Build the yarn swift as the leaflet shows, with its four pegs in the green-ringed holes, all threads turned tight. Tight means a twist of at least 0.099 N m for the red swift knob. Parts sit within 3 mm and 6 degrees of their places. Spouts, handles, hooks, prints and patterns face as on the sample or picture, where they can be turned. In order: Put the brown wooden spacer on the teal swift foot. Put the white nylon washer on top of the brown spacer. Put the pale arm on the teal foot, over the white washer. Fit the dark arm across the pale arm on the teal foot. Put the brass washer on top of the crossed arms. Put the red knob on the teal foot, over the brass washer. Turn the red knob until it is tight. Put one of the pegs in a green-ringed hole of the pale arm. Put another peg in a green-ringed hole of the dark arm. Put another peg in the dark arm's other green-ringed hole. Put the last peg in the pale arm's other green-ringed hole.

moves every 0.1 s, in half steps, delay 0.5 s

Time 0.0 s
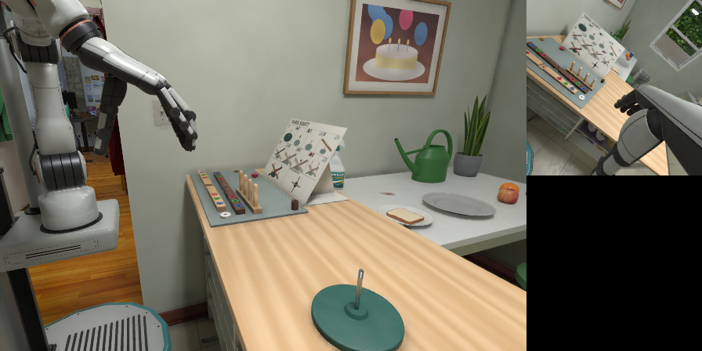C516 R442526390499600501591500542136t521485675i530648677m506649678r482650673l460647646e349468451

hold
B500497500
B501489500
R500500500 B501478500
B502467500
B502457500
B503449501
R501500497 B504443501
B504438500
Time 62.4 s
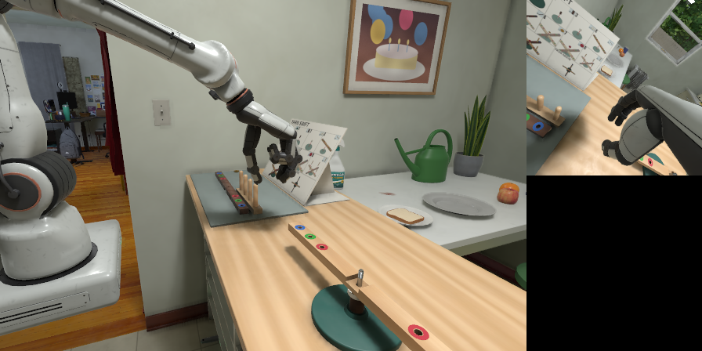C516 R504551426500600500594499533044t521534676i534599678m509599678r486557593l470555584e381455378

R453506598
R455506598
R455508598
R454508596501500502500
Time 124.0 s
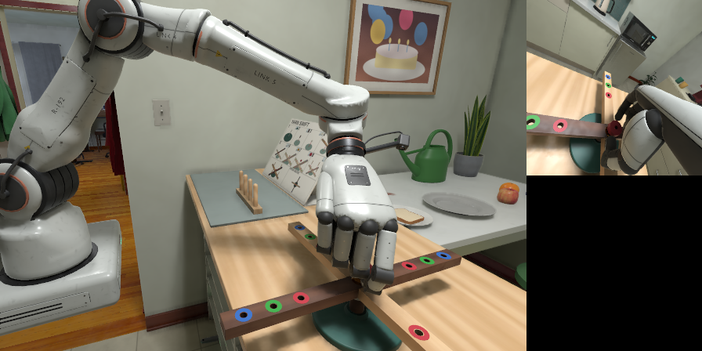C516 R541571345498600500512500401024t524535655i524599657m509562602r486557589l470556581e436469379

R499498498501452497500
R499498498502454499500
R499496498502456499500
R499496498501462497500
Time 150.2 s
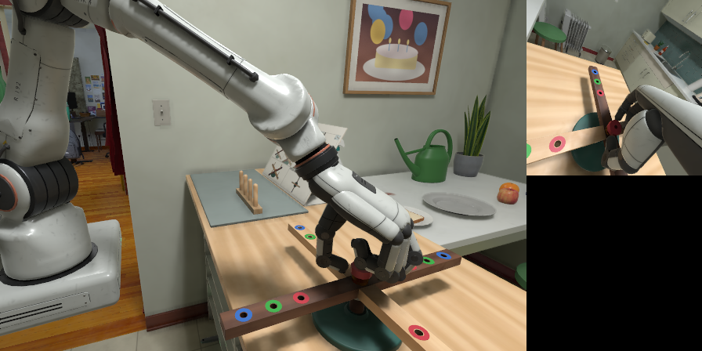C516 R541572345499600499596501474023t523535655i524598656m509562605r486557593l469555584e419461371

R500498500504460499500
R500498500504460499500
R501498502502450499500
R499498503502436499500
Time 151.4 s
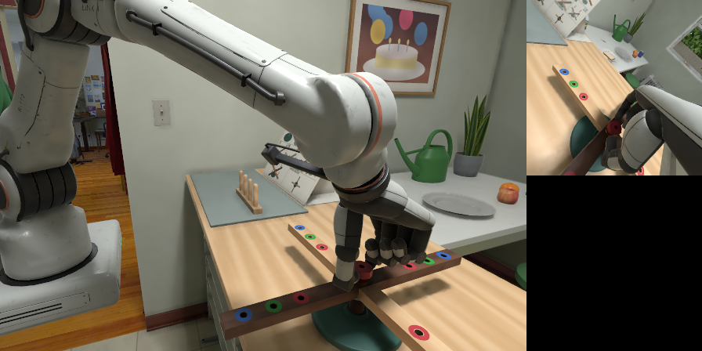C516 R542571346501600499563500578023t523535655i524598656m509562605r486557593l469555584e438474356

Rt500502500i500496500
Ri500496500
Rt500502500i499500500
R498498501500514500500t500498500i500499500
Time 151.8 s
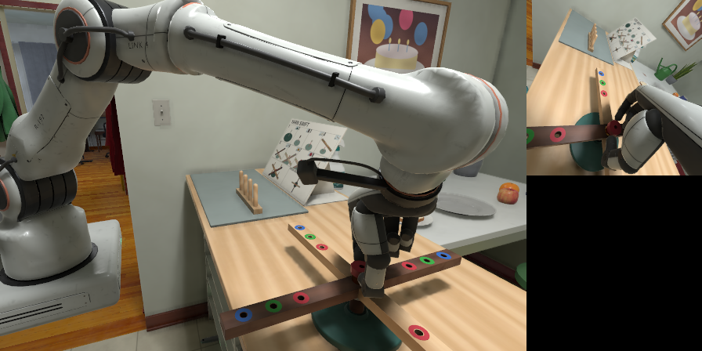C516 R542572346501600500511500599020t524538655i524596656m509562605r486557593l469555584e450487352

R497498499500548500500t500501499i500497499m500500498r500500498l501500499
R496498499500574500500t500504498i501494498m500499495r500500496l501501496
R495496498499586498500i501494498r500500496
R495496498499588498500t501506498i501493498m500500495r500500496l501501496
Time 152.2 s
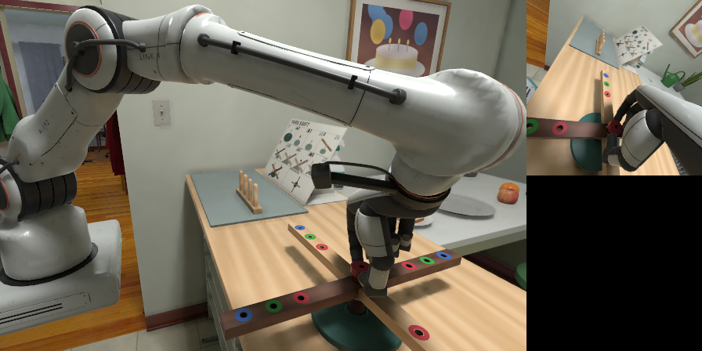C516 R542572346500600500510500599015t524541655i524592656m509562605r486557593l469555584e451488352

R495494498499586496500m500500495r500500496l501501497
R496494499499580496500t501506498r500500496l501501497
R494496500497574497500m500500496r500501496l500501497
R496496499497562497500m500500496r500501496l500501497
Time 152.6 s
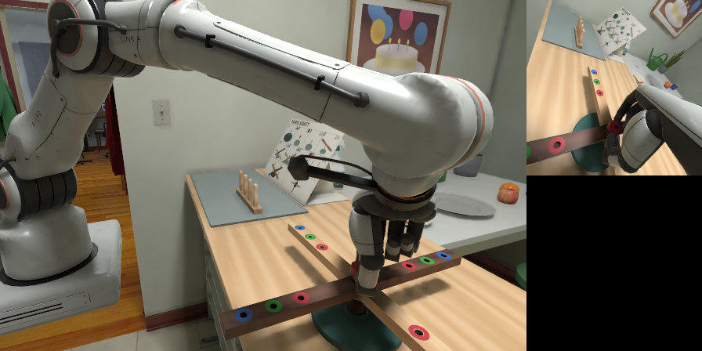C516 R542572346498600500548500588014t524541654i525591656m509561602r486557591l470556582e440476355

R496496501497548497500m500500496r499501496l500501497
R496496501497540499500m500501496r499501496l500501497
R496496501497538499500
R496496499497538499500
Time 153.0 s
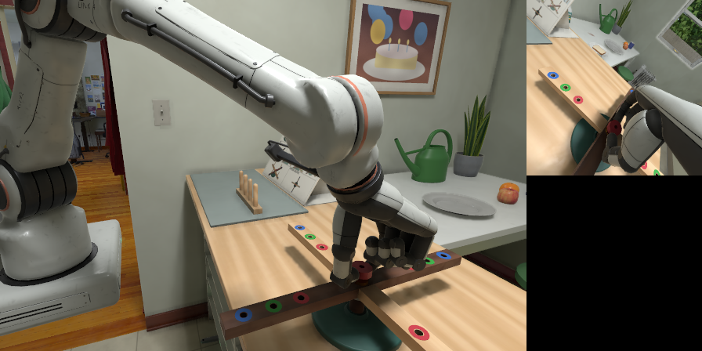C516 R542572345498600501591501542013t524541654i525590656m509561596r486557586l470557578e426465363

R496496501498538501500m500502498r500502499l500501499
R496496501498536501500
R496496501498534501500
R496496501498532501500r499502499
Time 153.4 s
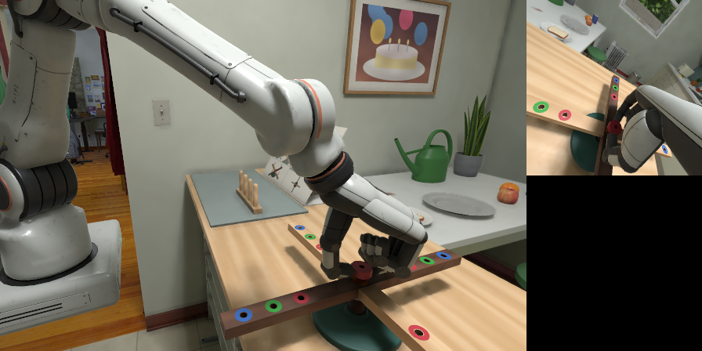C516 R542572345499600501600501507013t524541654i525590656m509562591r486558581l469559574e421462368

R496496501498532501500
R496496501497534499500
R496496501498536501500
R496496501498540501500
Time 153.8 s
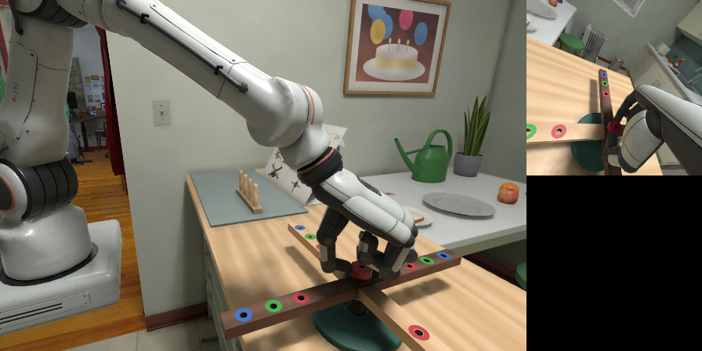C516 R541572345499600501598501479014t524541654i525590656m509564589r486560580l469560573e419461371

R496498501498548501500
R496496501496550501500
R498496501496554501500
R498496501498570501500
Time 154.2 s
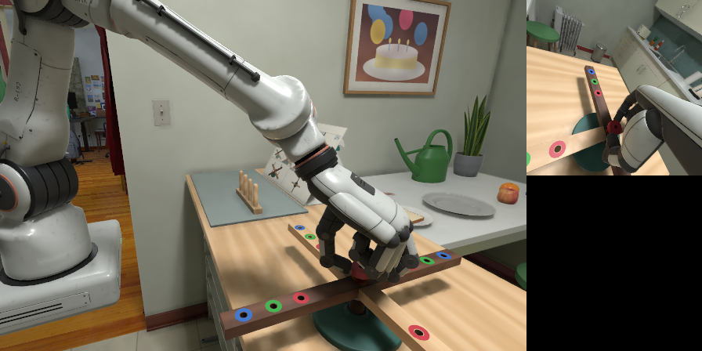C516 R541572345500600501590501456014t524542654i525590656m509564589r485561579l469560572e419460373

R496496501498586501500
R499496503499592503500
R499496503499592503500
R499496503499594503500
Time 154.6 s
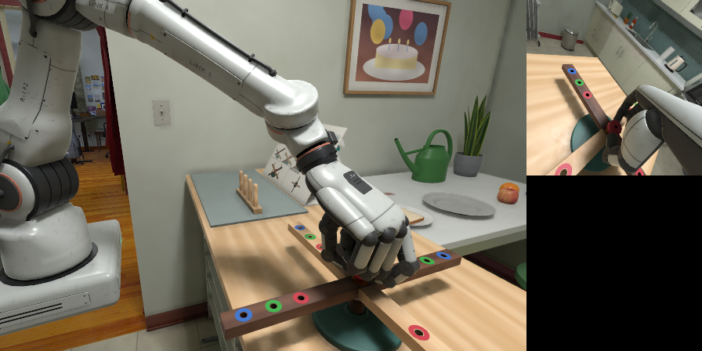C516 R541572345500600501569501427015t525541654i525590656m509564589r485561579l469560572e423462376

R499496503499594503500
R499496503501588502500
R501496502501580502500
R500496500501576504500
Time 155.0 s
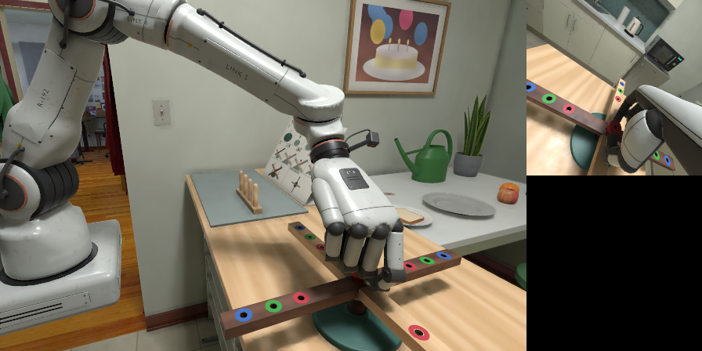C516 R541572345500600501512501401015t524541654i525590656m509564589r485561579l469560572e437470379

R500498500501552502500
R500498500502524499500
Rt501507498i501492497
hold
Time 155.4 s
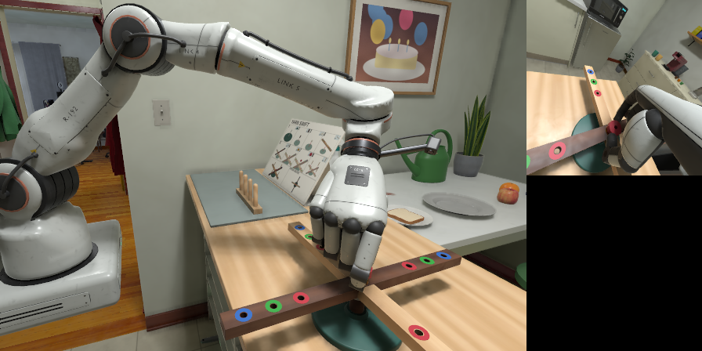C516 R541572346501600500446500416015t524541654i525590657m509564589r485561579l469560572e455486378

hold
hold
hold
hold
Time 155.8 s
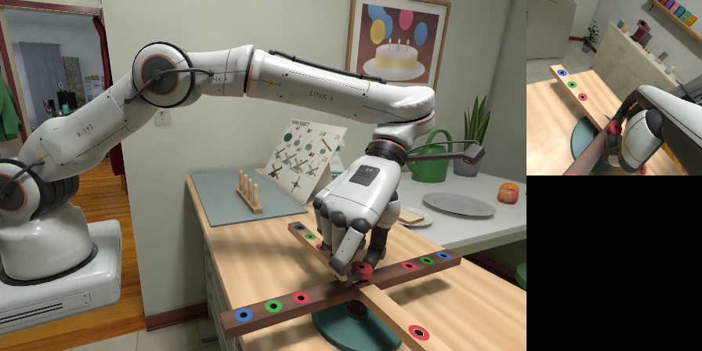C516 R541572346500600500423500436015t524541654i525590657m509564589r485561579l469560572e461493376

Rt501503499i501496498
Rt501500500i500499500
R497498499t500499500i500501500
R497498499500494500500t500498500i500502500
R497498499501466502500t500498500i500502500
R497498499500438500500t500497500i500503500
R496496499499424498500t499495500i499506500m500498506r500497504l501497503
R496494499499416498500t500497500m500497510r501496505l500498504
R496496501499412498500m500497511r500497509l501497508
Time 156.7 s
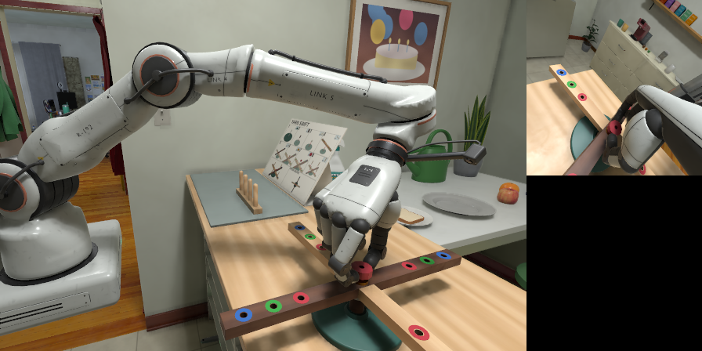C516 R541572346500600500424500435017t524540655i524591657m509564589r485561579l469560572e460493376

R496496501499408498500m499500509r500499505l501499505
R497496499499406498500m499501507r500500503
R497496499499406498500r500500503l501500502
R497496499501406497500l500500502
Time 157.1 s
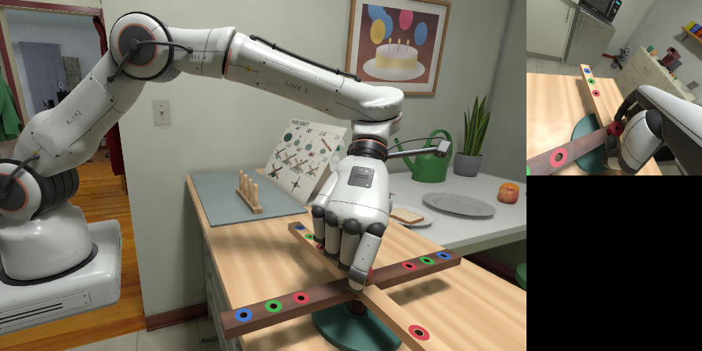C516 R541572345499600500468500405023t523535655i524597657m509562594r486558583l469558575e448478379

R497496499501420497500r500500503l500500502
R497496499501436496500r500500503l500500503
R498498501501448497500r500500503
R497496499501452497500
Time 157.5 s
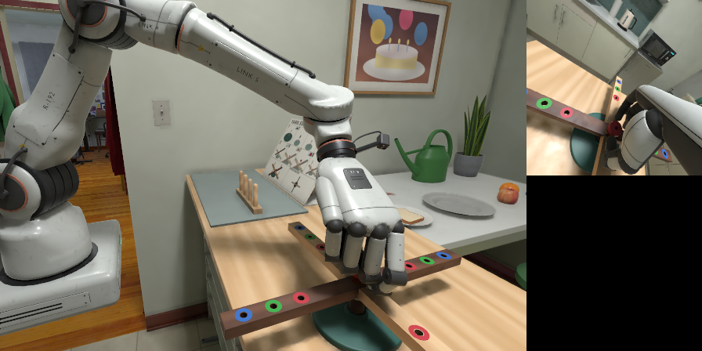C516 R541572345498600500538501407024t524535655i524598657m508562604r486557589l469556580e430465378

R499496498501456497500m500500501l501499501
R499496498501462497500
R497500499502466499500
R497498499502466499500
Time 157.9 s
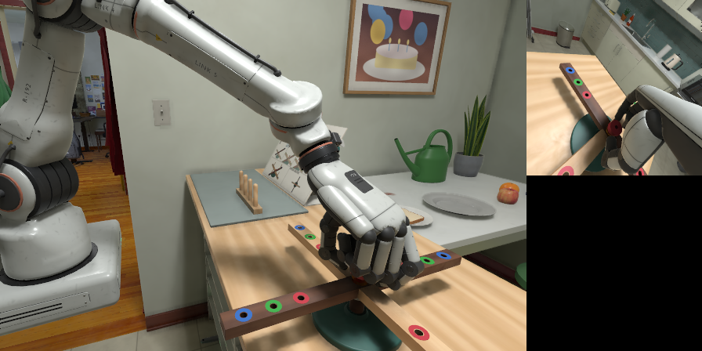C516 R541572346498600500579501438024t524535655i524598657m508562605r486557593l469556584e421461375

R500498500502466499500
R499498498502468499500
R498500501502468499500
R498498501502464499500
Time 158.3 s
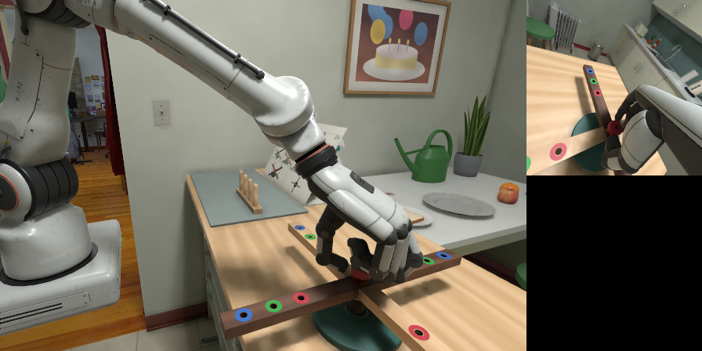C516 R541572345499600499593501464024t524535655i524598657m508562605r486557594l470555585e419460373

R500498500502462499500
R502496499504462499500
R500498500504462499500
R500498500502460499500
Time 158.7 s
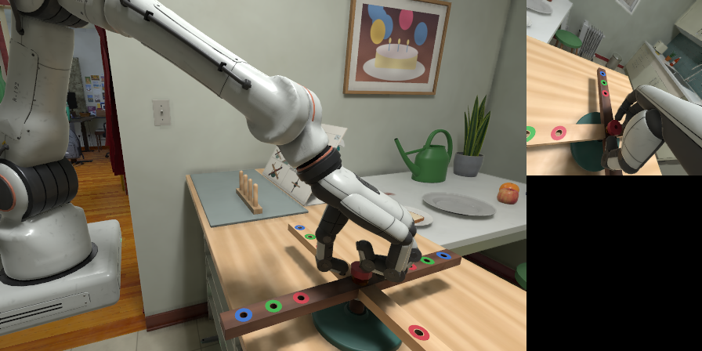C516 R541572345499600499599501489024t524535655i524598657m508562606r486557594l470555585e420461370

R499498503502450499500
R499498503502436499500
R500498500502430499500
R501500502503420501500
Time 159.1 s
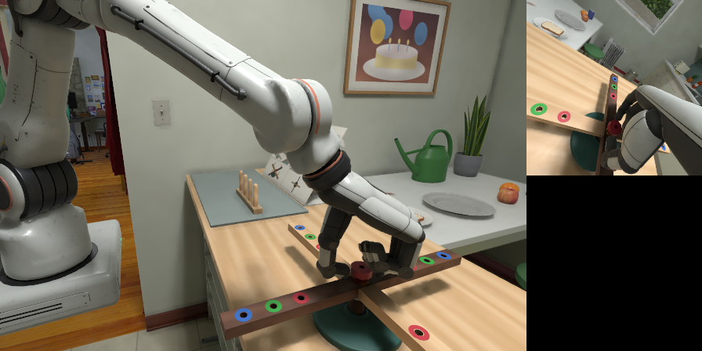C516 R542572345499600499598501518024t524535655i524598657m508562606r486557594l470555585e423463366

R499500503503414503500
R498500501503412503500
R498500501503414503500
R497500503501424504500t501504500i501496500
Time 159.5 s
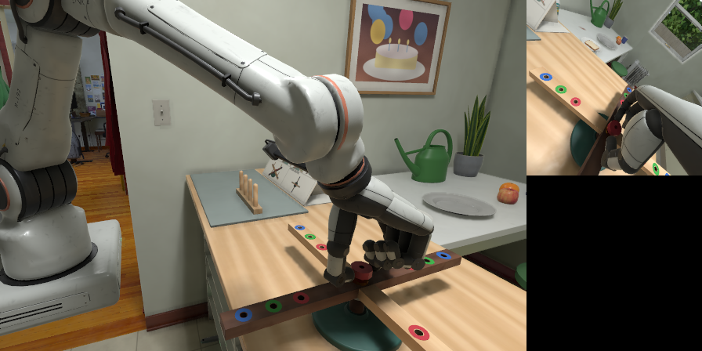C516 R542572345500600499581500559024t524535655i524598657m508562606r486557594l470555585e430468361

R497500503501458504500t501505500i501494500
hold
Rt500503500i500494500
Ri500494500
